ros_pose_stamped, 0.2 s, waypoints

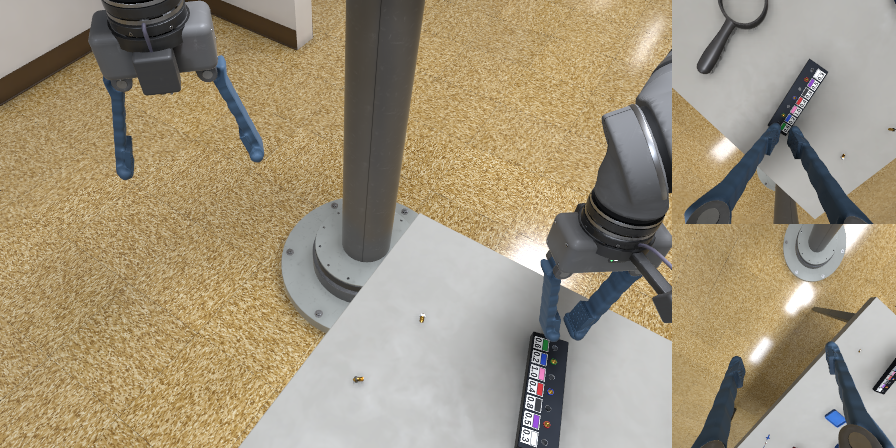R 504 -310 227, 0 0 -100, -8 100 0, 124. L 678 95 79, 13 -1 -99, -6 -100 1, 12. Camera 925 -199 628, -61 7 -79, 11 99 0
right_pose: {position: {x: 0.5045, y: -0.3096, z: 0.2266}, orientation: {x: -0.038, y: 0.999, z: 0.000, w: 0.000}}
right_gripper: {position: 0.1240}
left_pose: {position: {x: 0.6783, y: 0.0954, z: 0.0791}, orientation: {x: 0.997, y: -0.029, z: 0.067, w: 0.004}}
left_gripper: {position: 0.0123}

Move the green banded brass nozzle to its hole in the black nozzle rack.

right_pose: {position: {x: 0.5044, y: -0.3095, z: 0.2266}, orientation: {x: -0.038, y: 0.999, z: 0.001, w: 0.000}}
left_pose: {position: {x: 0.7048, y: 0.0975, z: 0.0451}, orientation: {x: 0.996, y: 0.045, z: 0.076, w: -0.004}}
